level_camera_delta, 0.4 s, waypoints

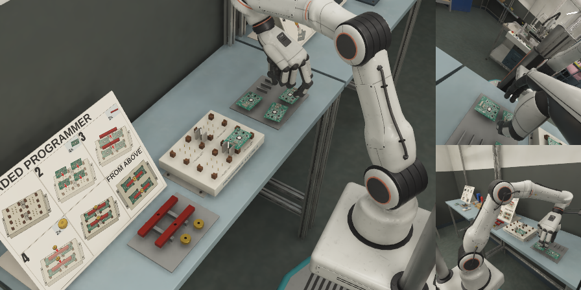R 205 1039 1273, 0 100 -2, 80 -1 -60, 62, tips 21 25 176, 33 109 178, 9 108 178, -14 57 94, -31 56 84. Base. Camera 1121, 0 71 70, 100 0 0

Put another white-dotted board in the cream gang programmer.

R524520532502501499499t500500500i500499500m500500500r500500499l500500500 B500500500
